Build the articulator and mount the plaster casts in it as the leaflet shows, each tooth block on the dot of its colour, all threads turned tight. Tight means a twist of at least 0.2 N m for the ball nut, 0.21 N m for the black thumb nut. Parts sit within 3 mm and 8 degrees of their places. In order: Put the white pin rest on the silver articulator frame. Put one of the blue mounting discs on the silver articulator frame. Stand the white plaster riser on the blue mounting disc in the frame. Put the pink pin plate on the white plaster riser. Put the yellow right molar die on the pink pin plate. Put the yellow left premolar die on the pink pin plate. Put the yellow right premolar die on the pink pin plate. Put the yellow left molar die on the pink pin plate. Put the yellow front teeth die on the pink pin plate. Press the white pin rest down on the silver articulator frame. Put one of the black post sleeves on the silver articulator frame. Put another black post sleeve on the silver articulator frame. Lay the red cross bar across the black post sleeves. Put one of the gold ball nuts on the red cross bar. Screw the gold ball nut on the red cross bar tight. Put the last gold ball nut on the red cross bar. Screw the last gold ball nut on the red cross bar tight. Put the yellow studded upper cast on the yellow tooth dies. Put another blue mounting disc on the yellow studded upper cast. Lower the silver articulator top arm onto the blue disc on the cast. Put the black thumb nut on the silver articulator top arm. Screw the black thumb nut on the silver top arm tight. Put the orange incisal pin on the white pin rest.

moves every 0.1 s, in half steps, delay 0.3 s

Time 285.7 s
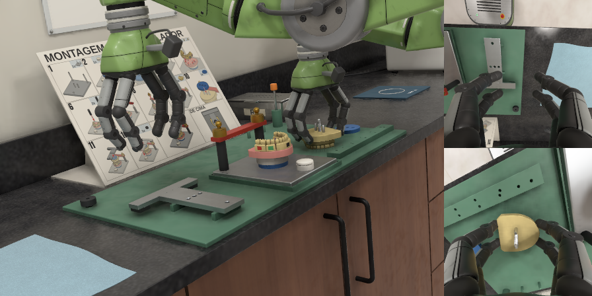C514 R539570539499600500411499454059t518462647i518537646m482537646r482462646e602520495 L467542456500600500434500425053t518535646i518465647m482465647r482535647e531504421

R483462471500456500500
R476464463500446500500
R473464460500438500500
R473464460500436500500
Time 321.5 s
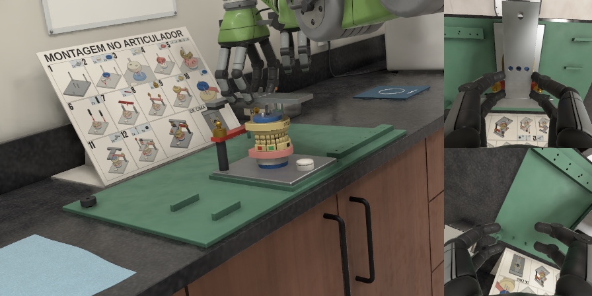C514 R536543575500600500480500402051t519466633i518533633m482534633r482467633e587498519 L507541510500600500434500425041t518528646i518472646m482471646r482528646e538504444

L501506498e499498502
L502502496e499498502
Le498500504
hold
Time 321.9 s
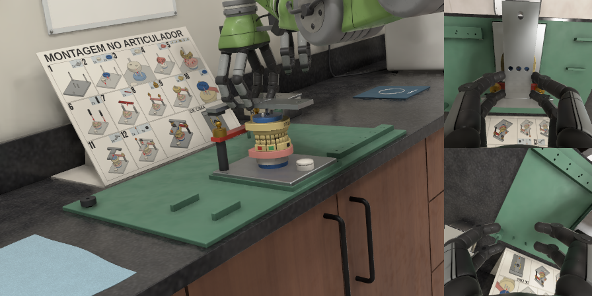C514 R536543575500600500480500402051t519466633i518533633m482534633r482467633e587498519 L507544511501600499434500424041t518528646i518472646m482471646r482528646e538505444

L501498498
L501506498
L502514496
L502516496
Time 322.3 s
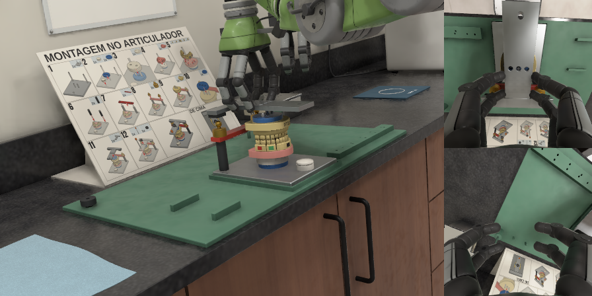C514 R536543575500600500480500402051t519466633i518533633m482534633r482467633e587498519 L507545510501600499434500425041t518528646i518472646m482471646r482528646e538505444

L502514496t500491498i500513497m500513497r500487497
L501508498t500497499i500505499m500504499r500496499
Lt500501500i500499500m500499500r500501500
Lt500501500i500499500m500499500r500501500
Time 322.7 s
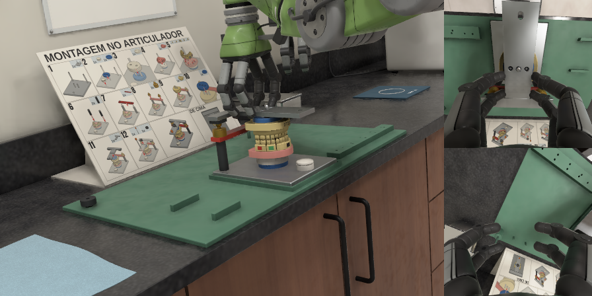C514 R536543575500600500480500402051t519466633i518533633m482534633r482467633e587498519 L507548510501600499434500424041t518529646i518472646m482471646r482528646e538507444

Lt500502500i500498500m500498500r500501500
Lt500502500i500498500m500498500r500502500
Lt500504500i500495500m500495500r500505500
Lt500504500i500495500m500495500
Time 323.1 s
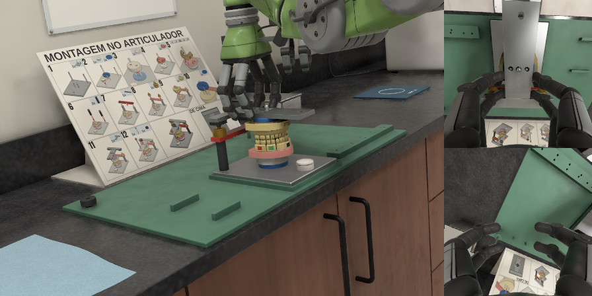C514 R536543575500600500480500402051t519466633i518533633m482534633r482467633e587498519 L507548510501600499434500425044t518530646i518470647m482470646r482530647e538508444

Lm500495500
Lt500501500i500499500
Lm500499500
Lm500501500
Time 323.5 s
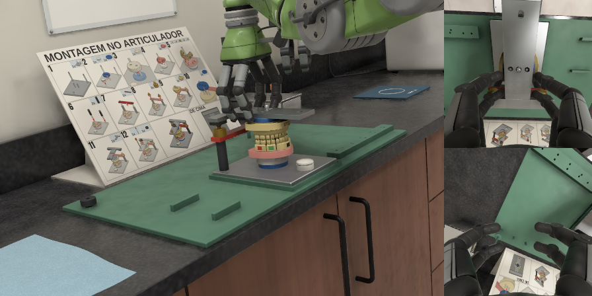C514 R536543575500600500480500402051t519466633i518533633m482534633r482467633e587498519 L507549510501600499434500425054t518535646i518465647m482465646r482535647e538508444

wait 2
L501480498
L499462497
L494450495500502500500
L482450491500506500500t500498500i500503500m500503500r500497500
L457460487500514500500t500495500i500505500m500505500r500495500
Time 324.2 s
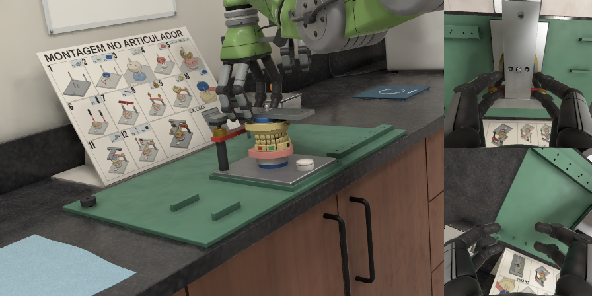C514 R536543575500600500480500402051t519466633i518533633m482534633r482467633e587498519 L507547511501600499434500425054t518535646i518465647m482465646r482535646e538507444

L433476482500520500500
L413480477500526500500t500496500i500505500m500505500r500495500
L403478474500528500500t500496500i500505500m500505500r500495500
L410484475502528501500t500499500i500502500m500501500r500498500
